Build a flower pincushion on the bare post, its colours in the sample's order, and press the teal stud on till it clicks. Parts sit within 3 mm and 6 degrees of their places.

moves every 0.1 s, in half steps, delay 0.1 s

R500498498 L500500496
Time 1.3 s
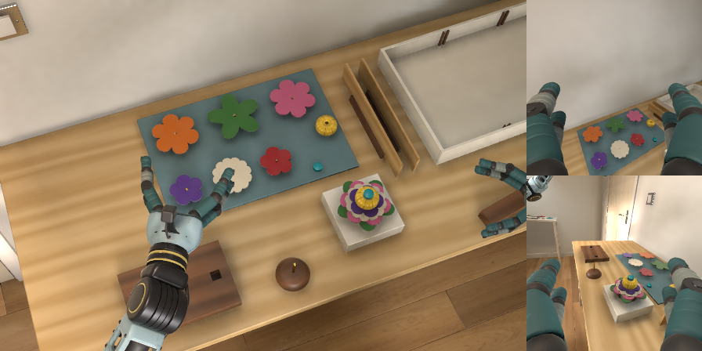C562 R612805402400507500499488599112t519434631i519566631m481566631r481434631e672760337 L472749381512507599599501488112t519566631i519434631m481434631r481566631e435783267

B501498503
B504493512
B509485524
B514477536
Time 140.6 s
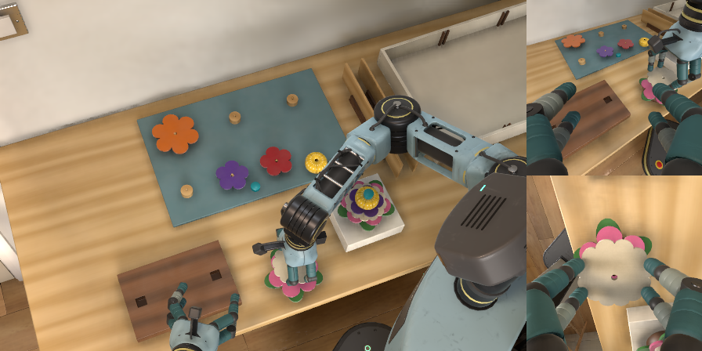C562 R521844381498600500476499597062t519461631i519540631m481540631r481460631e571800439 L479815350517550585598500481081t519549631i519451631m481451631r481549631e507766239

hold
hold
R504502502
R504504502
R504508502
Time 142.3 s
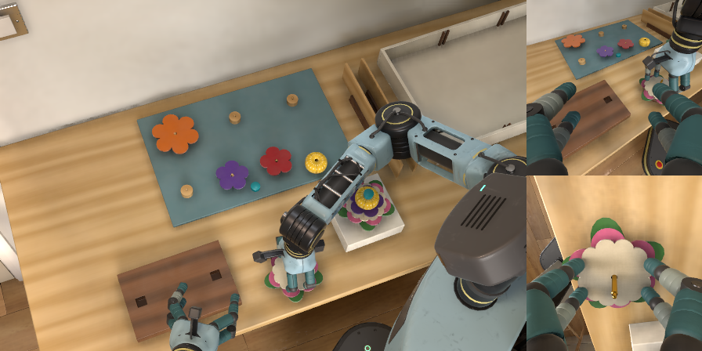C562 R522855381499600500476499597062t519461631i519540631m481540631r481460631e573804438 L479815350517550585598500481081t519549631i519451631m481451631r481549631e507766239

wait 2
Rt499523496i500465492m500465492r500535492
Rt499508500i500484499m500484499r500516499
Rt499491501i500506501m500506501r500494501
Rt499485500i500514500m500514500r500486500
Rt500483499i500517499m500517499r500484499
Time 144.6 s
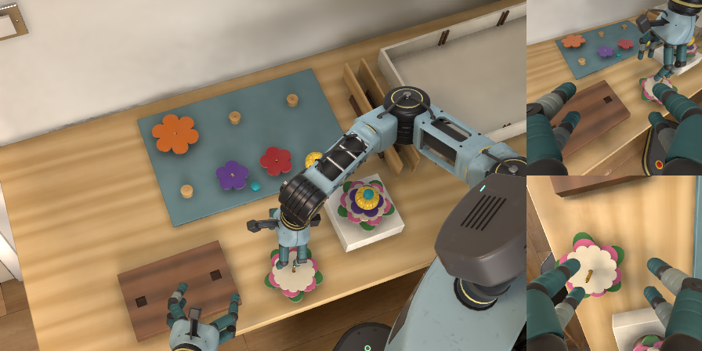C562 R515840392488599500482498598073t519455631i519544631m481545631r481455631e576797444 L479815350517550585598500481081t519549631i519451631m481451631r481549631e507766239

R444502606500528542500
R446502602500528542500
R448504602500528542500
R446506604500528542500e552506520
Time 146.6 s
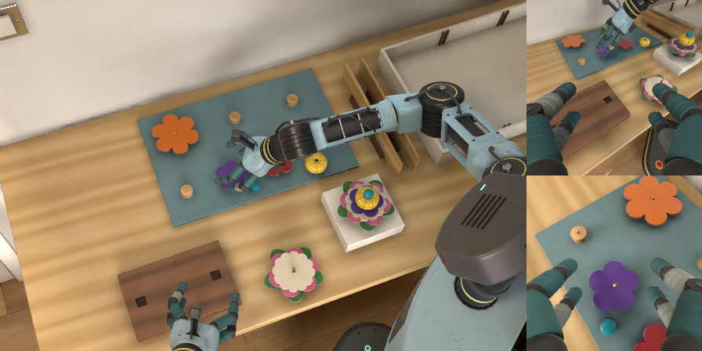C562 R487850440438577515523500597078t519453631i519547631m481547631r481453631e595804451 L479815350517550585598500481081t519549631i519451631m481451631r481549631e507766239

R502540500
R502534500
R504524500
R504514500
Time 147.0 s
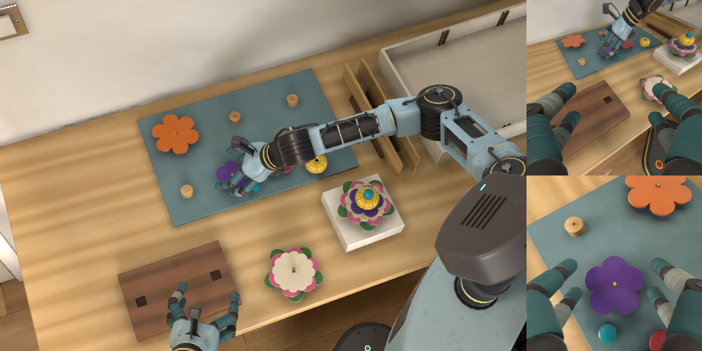C562 R487856439438577515523500597078t519453631i519547631m481547631r481453631e595805450 L479815350517550585598500481081t519549631i519451631m481451631r481549631e507766239

hold
R502502500
hold
hold
Rt500505500i500494500m500494500r500506500
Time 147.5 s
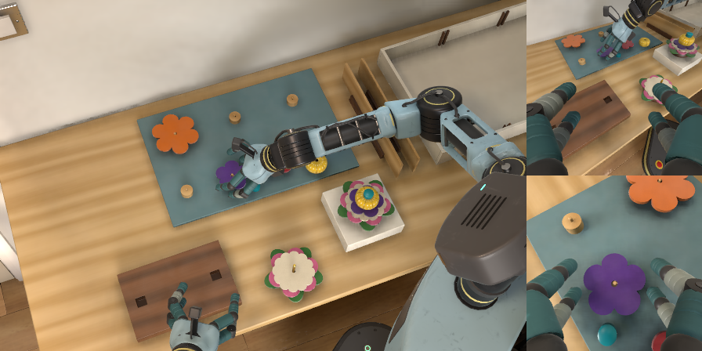C562 R487857439438577515523500597078t519453631i519547631m481547631r481453631e595806450 L479815350517550585598500481081t519549631i519451631m481451631r481549631e507766239

Rt500511500i500488500m500488500r500512500
Rt500511500i500488500m500488500r500512500
Ri500494500m500493500r500507500
Rt500507499i500488499m500488499r500512499
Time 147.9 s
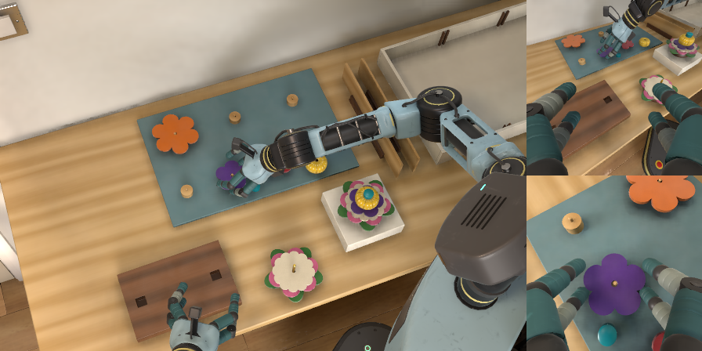C562 R487857439438577515523500597057t519463631i519537631m481537631r481463631e595806450 L479815350517550585598500481081t519549631i519451631m481451631r481549631e507766239

Rt500504500i500495500m500495500r500505500
Rt500508499i500488498m500488498r500512498
Rt500515497i500478494m500474494r500526494
Rt500516495i500475492m500470491r500530491
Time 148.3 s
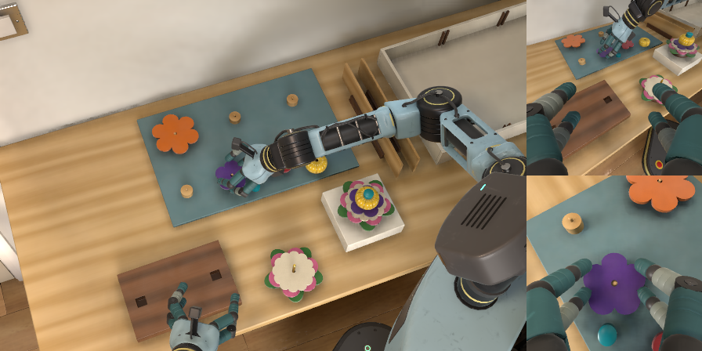C562 R487857439438577515523500597040t519471631i519527630m481534631r481466631e595806450 L479815350517550585598500481081t519549631i519451631m481451631r481549631e507766239

Rt500495501i500508502m500497500r500503500
R502498500
R502490500
R502480500m500495500r500505500
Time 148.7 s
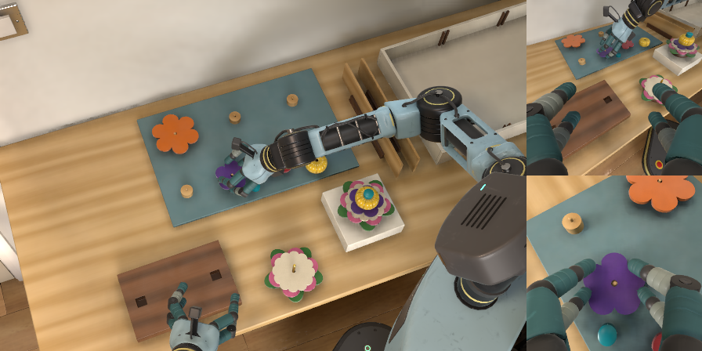C562 R487857439438577515523500597038t519471631i519526631m481535631r481465631e595806450 L479815350517550585598500481081t519549631i519451631m481451631r481549631e507766239

R504462500i500504500
R506446496500498500500m500494500r500506500
R514424482500490500500m500493500
R524410462500482500500r500507499
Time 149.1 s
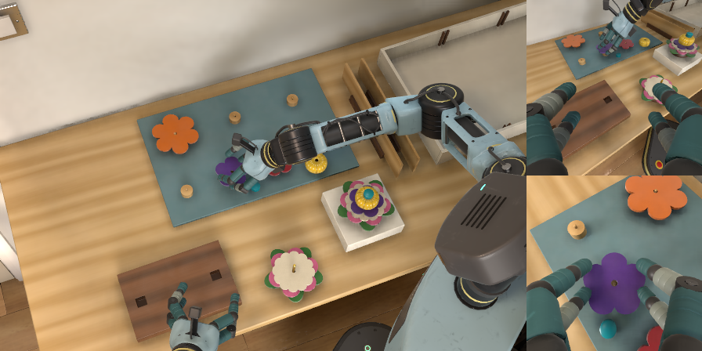C562 R487851439438577514522500598046t519469631i519531631m481535631r481466632e595804451 L479815350517550585598500481081t519549631i519451631m481451631r481549631e507766239

R542412434500472500500m500492499r500508499e522464522
R556428410500464498500e526468520
R568452390500456498500m500491499r500509499e532476518
R576474380500452496500
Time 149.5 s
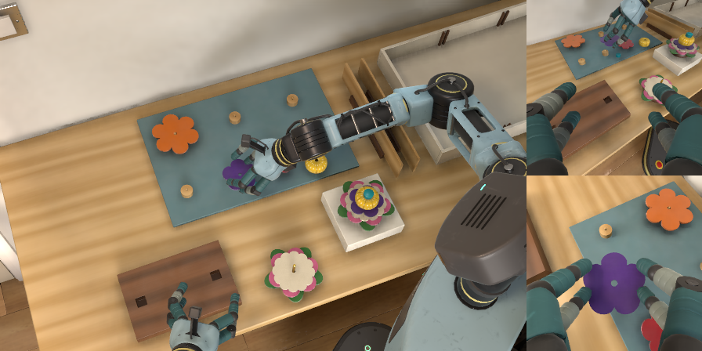C562 R493838429437577506508499600047t519469631i519532631m481534632r481466632e598800454 L479815350517550585598500481081t519549631i519451631m481451631r481549631e507766239

R580488376498450496500m500491498
R580494372498448496500m500490498r500510498
R582498372498450498500r500511498
R580500372500452498500m500489498
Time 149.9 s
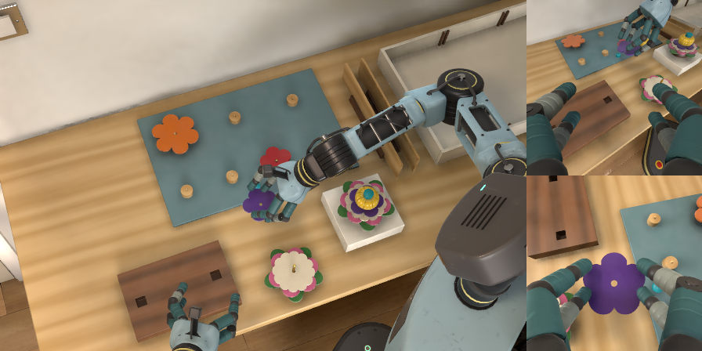C562 R505836409438578489481499598047t519469631i519532631m481534631r481466631e603798455 L479815350517550585598500481081t519549631i519451631m481451631r481549631e507766239

R578506378498458498500r500511498e502506498
R572510386498464498500r500512498
R562518404498472498500m500488498
R550526424500480498500r500513498
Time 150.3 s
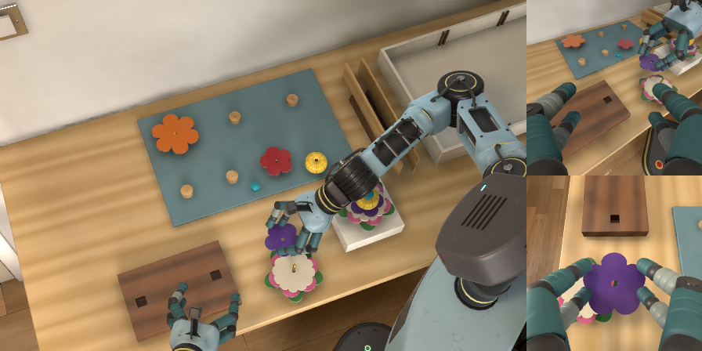C562 R516837390443578476461499592047t519469631i519532631m481534631r481466631e604799455 L479815350517550585598500481081t519549631i519451631m481451631r481549631e507766239

R536532448m500487498
R522532470
R512522484m500486498r500514498
hold
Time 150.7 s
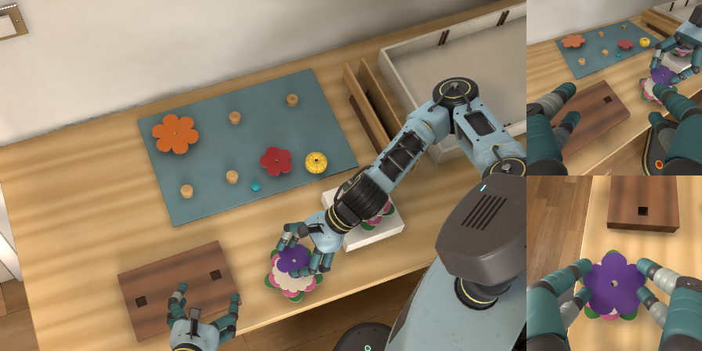C562 R521842382445579473455499589047t519469631i519532631m481534631r481466631e603803453 L479815350517550585598500481081t519549631i519451631m481451631r481549631e507766239

R504504498r500515497
Rm500485497
Rr500516497
Rm500484497
hold
R502502500r500516497
R502506500m500483497r500517497
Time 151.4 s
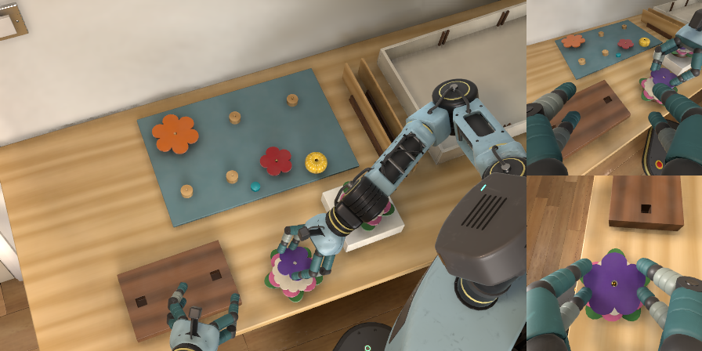C562 R522843381445579472454500589047t519469631i519532631m481534631r481466631e603804453 L479815350517550585598500481081t519549631i519451631m481451631r481549631e507766239

R502510498
R502514498r500518497
R502516500m500482497
R502518500m500482496
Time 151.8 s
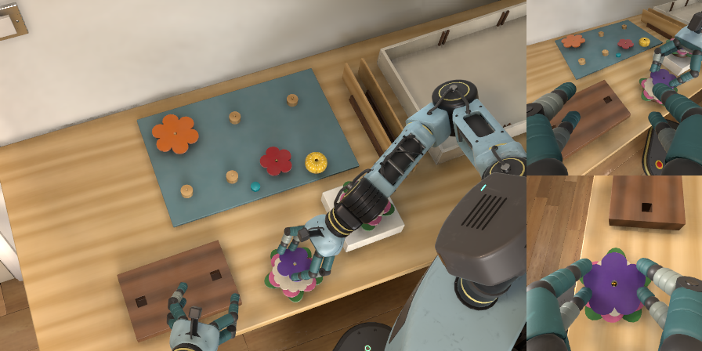C562 R522844381445579472454500589047t519469631i519532631m481534631r481467631e603805453 L479815350517550585598500481081t519549631i519451631m481451631r481549631e507766239

R502522500m500481496
R502526500r500519496
R502526500m500481496
R504524500m500480496
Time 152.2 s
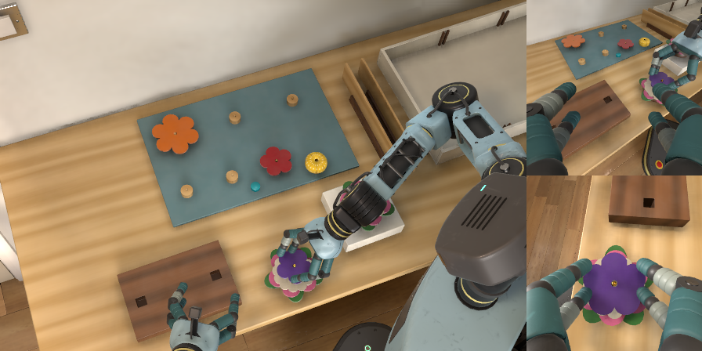C562 R522848381445579472454499589047t519469631i519532631m481533631r481467631e604806452 L479815350517550585598500481081t519549631i519451631m481451631r481549631e507766239

R504518500r500520496
hold
R502504500m500479496r500521496
hold
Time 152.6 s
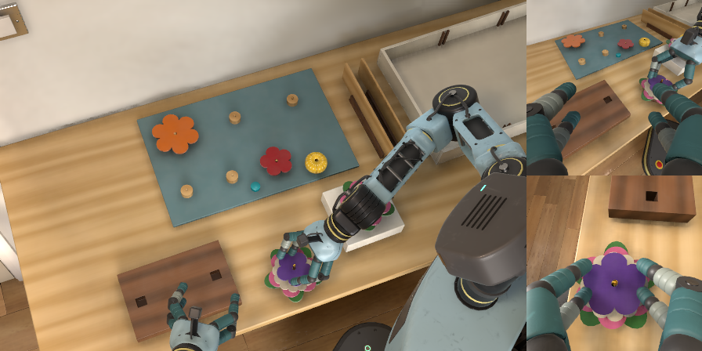C562 R522851381445579472454500589047t519469631i519532631m481533631r481467631e605807452 L479815350517550585598500481081t519549631i519451631m481451631r481549631e507766239

hold
Rm500478495
Rt500493500i500506500m500484497r500516497
Rt500482500i500517500m500497500r500503500
Rm500500501r500500501
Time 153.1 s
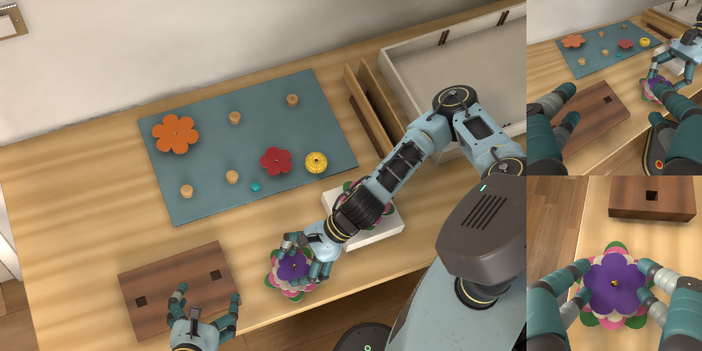C562 R522851381445579472454500589053t519465631i519534631m481533631r481466631e605807452 L479815350517550585598500481081t519549631i519451631m481451631r481549631e507766239

Ri500512500m500503501r500497501
Rm500505500r500495500
Rm500507500r500493500
Rm500509499r500490499
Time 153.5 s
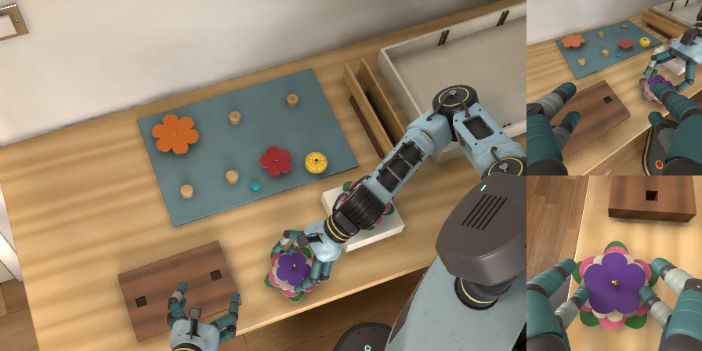C562 R522851381445579472454500589081t519451631i519548631m481537632r481463632e605807452 L479815350517550585598500481081t519549631i519451631m481451631r481549631e507766239

Rm500509499r500490499
Rm500508499
hold
hold
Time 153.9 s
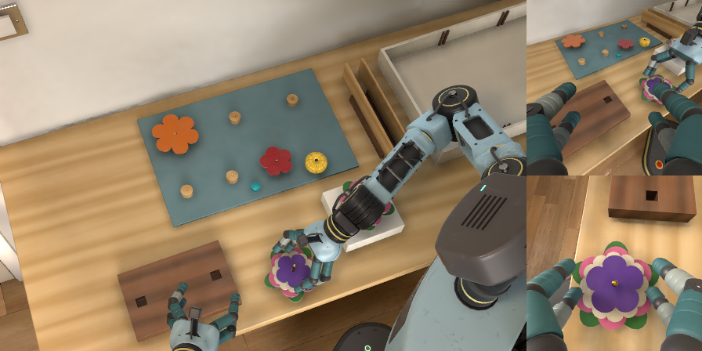C562 R522851381445579472454500589081t519451631i519549631m481547631r481453631e605807452 L479815350517550585598500481081t519549631i519451631m481451631r481549631e507766239

hold
R502476500t500505500i500496500m500495500r500505500
R502452502
R500418508500502500500t500505500i500496500m500495500r500505500e486462516
R498398520500506500500t500504500i500496500m500495500r500504500
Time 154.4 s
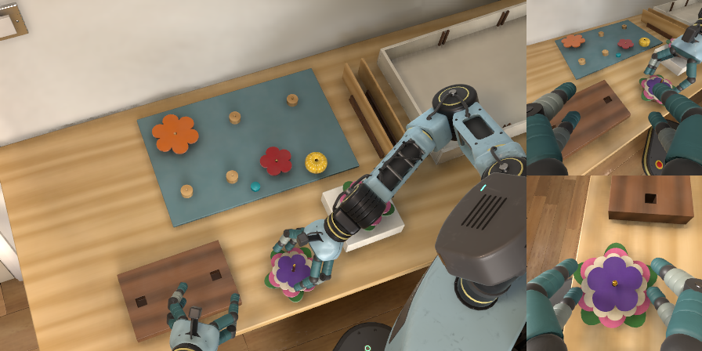C562 R522848381445579472455500589076t519455631i519546631m481546631r481455631e604806452 L479815350517550585598500481081t519549631i519451631m481451631r481549631e507766239

R496404556500514500500t500501500i500499500m500498500r500502500
R496426594500526500500t500507500i500490500m500490500r500510500
R502456626500536500500t500502500i500497500m500499500r500501500
R510478642500544500500t500506500i500492500m500492500r500508500
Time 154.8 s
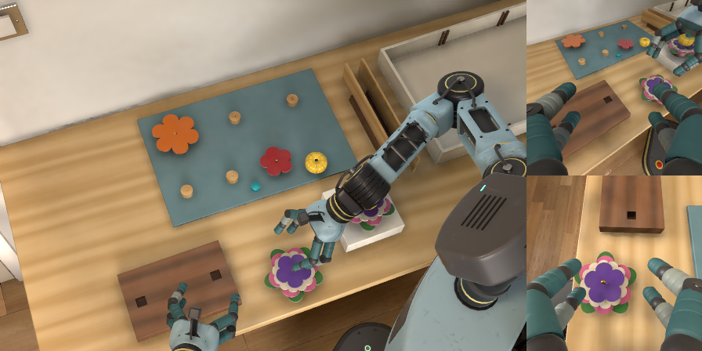C562 R521834388444579476460500592068t519458631i519543631m481541631r481459631e606799455 L479815350517550585598500481081t519549631i519451631m481451631r481549631e507766239

R518492646500548500500t500498500i500502500m500503500r500497500
R524496644500552500500
R530498640500554500500
R536500638502554500500
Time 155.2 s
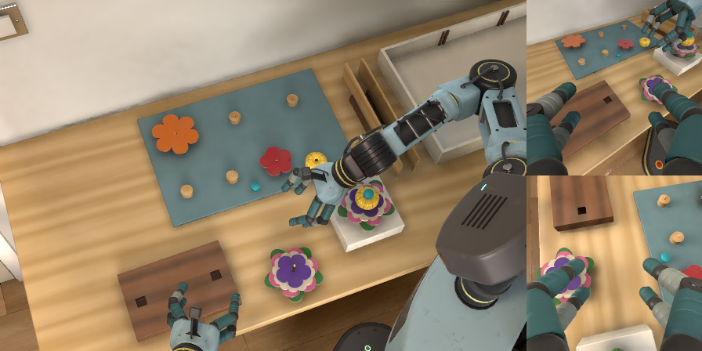C562 R522831411440579490484501599063t519460631i519539631m481539631r481461631e620792458 L479815350517550585598500481081t519549631i519451631m481451631r481549631e507766239

R540502638502554500500
R542508640502552500500
R540522636500550500500
R536538624500544500500
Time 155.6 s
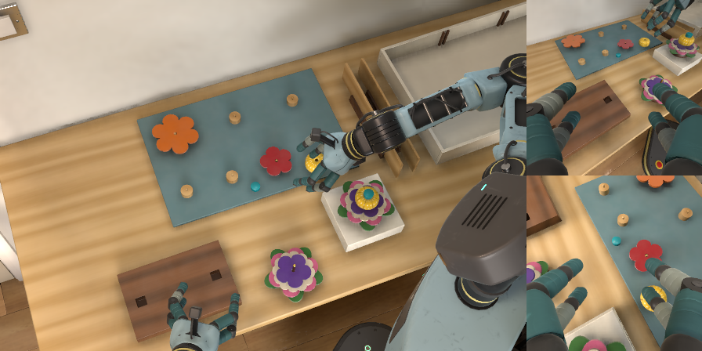C562 R528832433439579507513501599066t519459631i519541631m481541631r481459631e633786457 L479815350517550585598500481081t519549631i519451631m481451631r481549631e507766239

R526558590502536500500
R516572554502526498500
R508570524502516498500
R504558508e488514502
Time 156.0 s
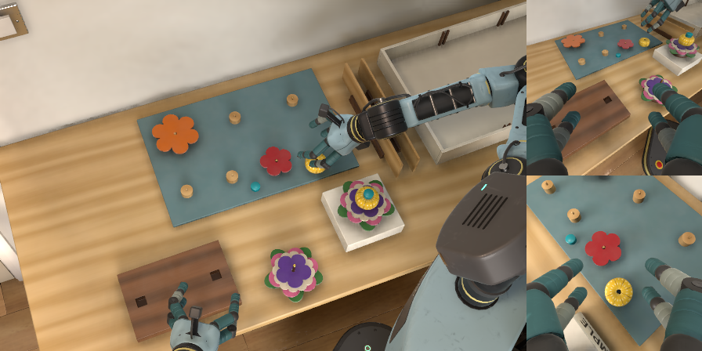C562 R532840450442579520533501594066t519459631i519541631m481541631r481459631e638785456 L479815350517550585598500481081t519549631i519451631m481451631r481549631e507766239

R502536500
hold
hold
hold
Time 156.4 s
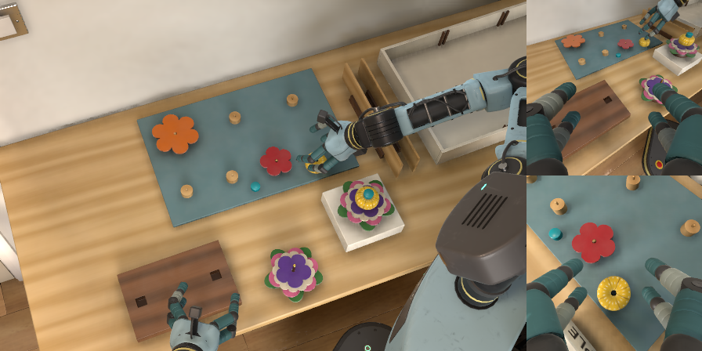C562 R533847451443579522537500593066t519459631i519541631m481541631r481459631e636786456 L479815350516550585598500481081t519549631i519451631m481451631r481549631e507766239

R502500498
hold
R502502498
R502516498
R502532498
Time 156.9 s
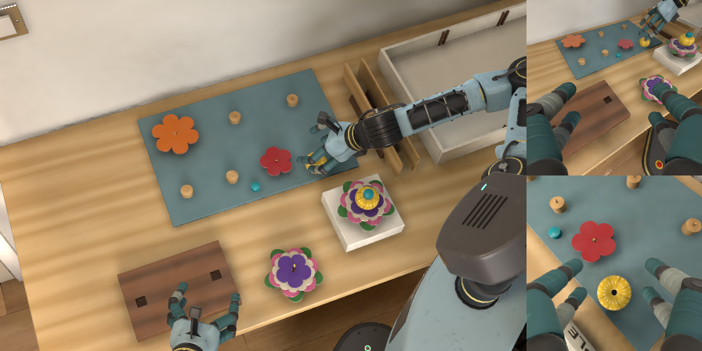C562 R533848451443579522537500593066t519459631i519541631m481541631r481459631e636786456 L479815350517550585598500481081t519549631i519451631m481451631r481549631e507766239

R502544498
R502546498
R502540498
R504530498
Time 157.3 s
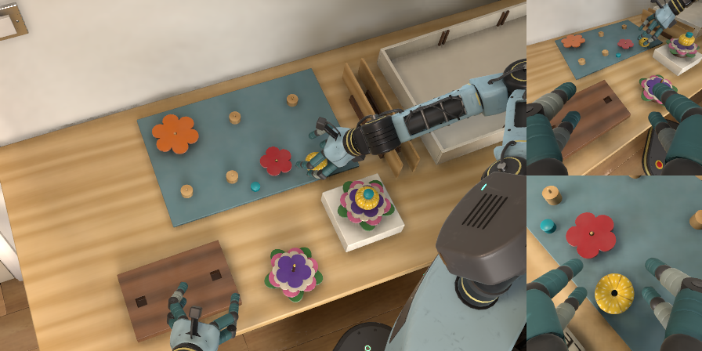C562 R533854451444579522537500593066t519459631i519541631m481541631r481459631e635789456 L479815350516550585598500481081t519549631i519451631m481451631r481549631e507766239

R504518500
hold
hold
hold
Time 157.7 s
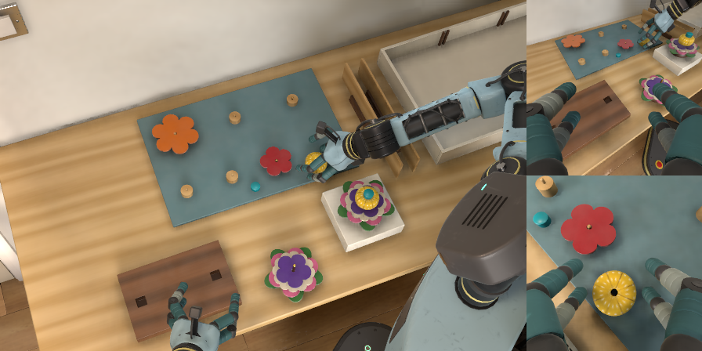C562 R533857451444579522537500593066t519459631i519541631m481541631r481459631e635790455 L479815350516550585598500481081t519549631i519451631m481451631r481549631e507766239

hold
hold
hold
R500498498
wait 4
Rt500512500i500489500m500488500r500512500
hold
Rt500511500i500489500m500489500r500511500
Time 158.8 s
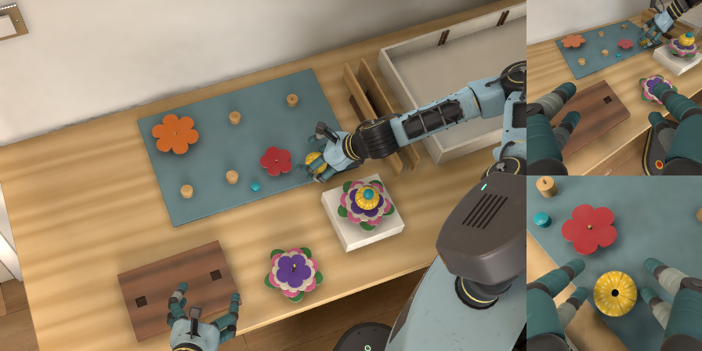C562 R533857450444579522537500593056t519465631i519537632m481536631r481464631e635790455 L479815350517550585598500481081t519549631i519451631m481451631r481549631e507766239

Rt500507499i500489498m500489498r500511498
Rt500514496i500477493m500476493r500523493
Rt500518494i500472490m500468489r500532489
Rt500496501i500505501m500497500r500503500
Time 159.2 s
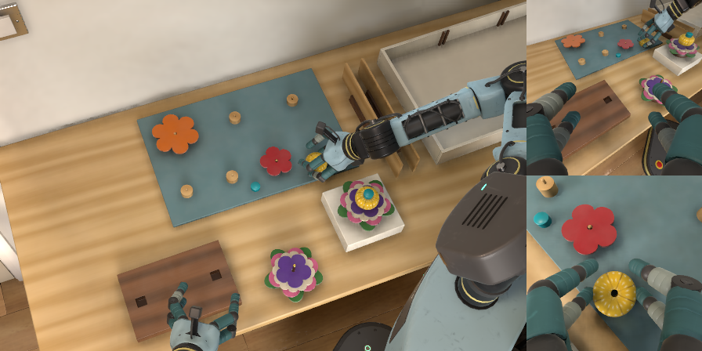C562 R533857450444579522537500593023t519479629i519518628m481531631r481470631e635790455 L479815350517550585598500481081t519549631i519451631m481451631r481549631e507766239

Rm500497500
R502494498m500496500r500503500
R502486498m500495500r500505500
R502472498m500494500r500506500
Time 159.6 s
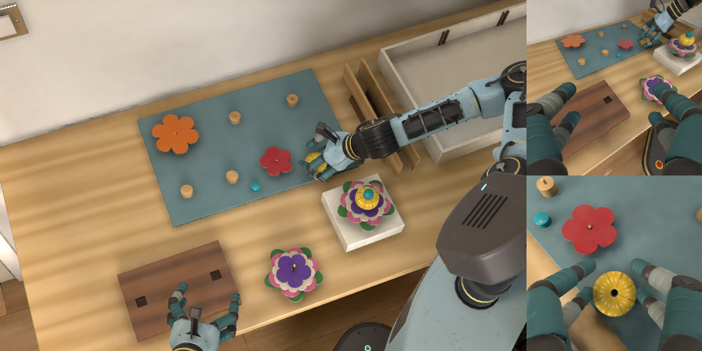C562 R533857450444579522537500593037t519473631i519526630m481532631r481468631e635790455 L479815350517550585598500481081t519549631i519451631m481451631r481549631e507766239

R502458498m500493499r500507499
R500436494500494500500m500492499
R494414482500486500500r500508499
R486402460500476502500m500491499
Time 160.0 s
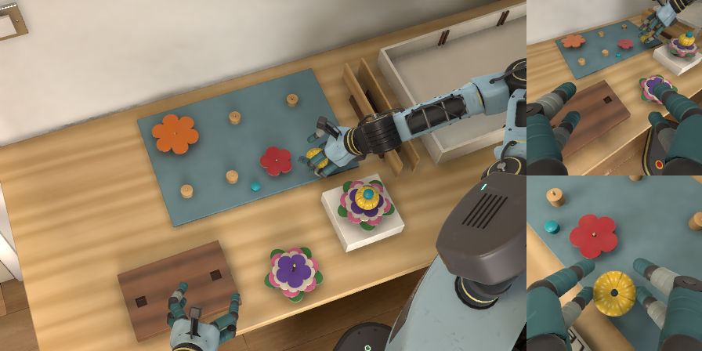C562 R533850450443579522535500594040t519472631i519528631m481531632r481469632e636788456 L479815350517550585598500481081t519549631i519451631m481451631r481549631e507766239

R478404432500466500500r500509498
R470420406500460500500m500490498
R462444386500454500500m500490498r500510498
R460468376500450500500m500489498r500510498e436524512
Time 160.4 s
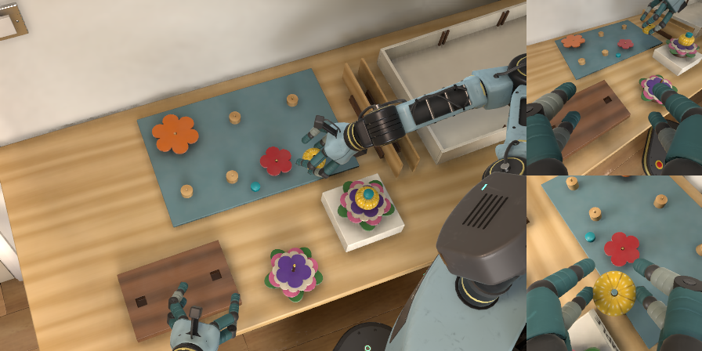C562 R529836439440579512519500598040t519472631i519528631m481531632r481469631e635785456 L479815350516550585598500481081t519549631i519451631m481451631r481549631e507766239

R460484372500448500500m500489498r500511498
R464494368498448500500m500488498r500512498
R468496366498448500500
R474498362498450502500m500487497r500513497
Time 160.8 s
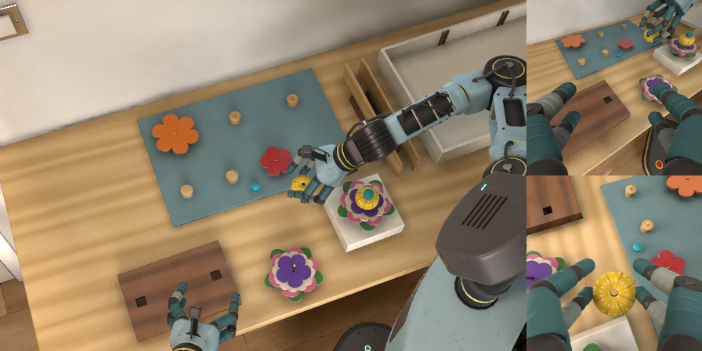C562 R522833419440580495491500600040t519472631i519528631m481531632r481469631e624790458 L479815350516550585598500481081t519549631i519451631m481451631r481549631e507766239

R482498360500452502500
R490500362500456502500m500486497r500514497e412532486
R496504368500460500500e416530484
R500512382498468500500m500485497r500515497e424528480
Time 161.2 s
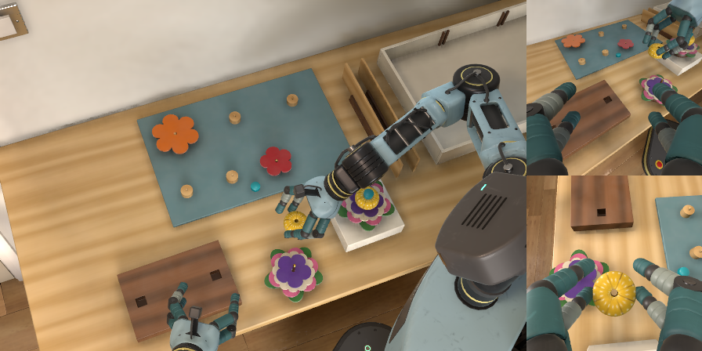C562 R519833397443579480466499594040t519472631i519528631m481531632r481469631e611796457 L479815350516550585598500481081t519549631i519451631m481451631r481549631e507766239

R504522404498478500500
R506530430m500484496r500516496
R506532458
R504526478m500483496r500517496
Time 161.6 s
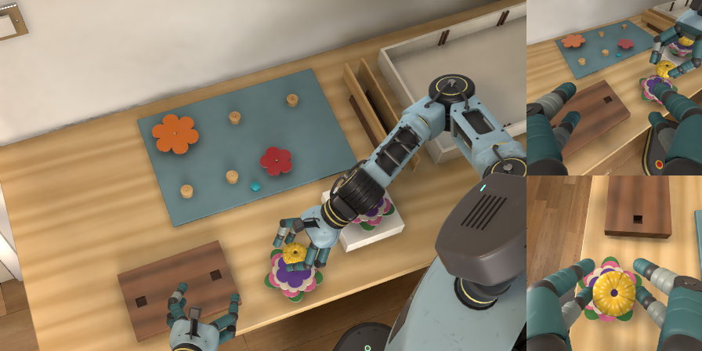C562 R519837382446579473455500590040t519472631i519528631m481531631r481469631e600801454 L479815350516550585598500481081t519549631i519451631m481451631r481549631e507766239

R504516490500498500500
Rr500518496
Rm500482495
R502500500
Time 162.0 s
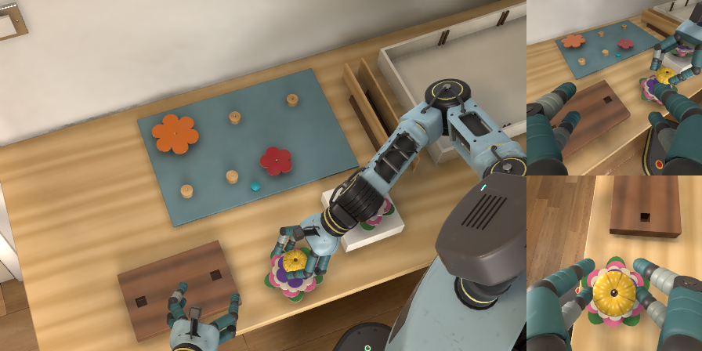C562 R519839380446579473455500589040t519472631i519528631m481531631r481469631e599803452 L479815350517550585598500481081t519549631i519451631m481451631r481549631e507766239

Rm500481495r500519495
Rr500520495
Rm500480495
R502502502r500521495
R502508502
R502514502m500479494
R502516502r500522494
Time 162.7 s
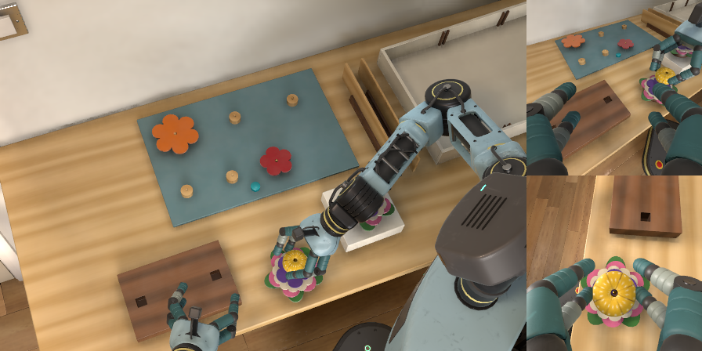C562 R519840380446579472455500589040t519472631i519528631m481530631r481469631e599803452 L479815350517550585598500481081t519549631i519451631m481451631r481549631e507766239

R502518500m500478494
R502522500r500523494
R502530500
R502534500m500477494r500524494
